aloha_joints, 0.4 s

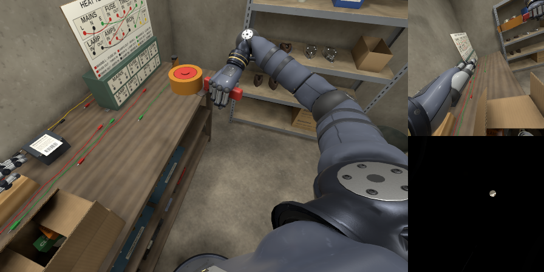R joints 56 56 -42 78 126 -109 -86, 463 -307 313, -15 29 -94, -41 85 33, 0, tips 12 56 103, 20 35 74, 5 35 73, -8 28 72, -15 23 78. L joints 53 86 -73 116 130 -18 -38, 482 264 267, 17 -46 -87, -78 47 -41, 30, tips 55 -104 74, 27 -144 97, 4 -153 102, -17 -145 97, -40 -123 85. Torso joints 802. Base. Head -31 50. Camera 123 -39 708, 54 -32 -77, -51 -86 0
[0.929, 1.502, -1.267, 2.033, 2.267, -0.309, -0.671, 0.31, 0.055, -0.104, 0.074, 0.027, -0.144, 0.097, 0.004, -0.153, 0.102, -0.017, -0.145, 0.097, -0.040, -0.123, 0.085, 0.969, 0.971, -0.733, 1.363, 2.192, -1.903, -1.509, 0.00, 0.012, 0.056, 0.103, 0.020, 0.035, 0.074, 0.005, 0.035, 0.073, -0.008, 0.028, 0.072, -0.015, 0.023, 0.078, 0.802, 0.000, 0.000, 0.000, -0.534, 0.880]

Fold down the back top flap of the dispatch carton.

[0.926, 1.507, -1.266, 2.038, 2.276, -0.306, -0.680, 0.31, 0.056, -0.104, 0.074, 0.027, -0.143, 0.097, 0.004, -0.152, 0.103, -0.018, -0.145, 0.098, -0.040, -0.123, 0.085, 0.964, 0.981, -0.726, 1.374, 2.194, -1.894, -1.522, 0.00, 0.018, 0.079, 0.085, 0.020, 0.037, 0.070, 0.005, 0.034, 0.070, -0.010, 0.028, 0.066, -0.008, 0.022, 0.072, 0.802, -0.068, -0.001, 0.037, -0.532, 0.880]
